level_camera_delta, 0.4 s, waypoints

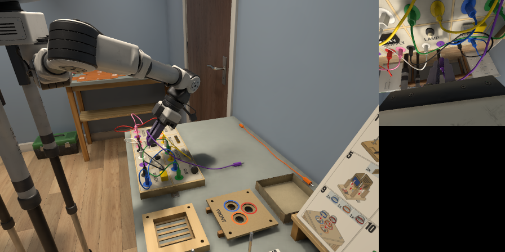R -137 368 693, -56 78 -26, 42 0 -91, 12. Base. Camera 1285, -1 43 90, 100 3 0

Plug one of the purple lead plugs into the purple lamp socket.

R501535500500500500488
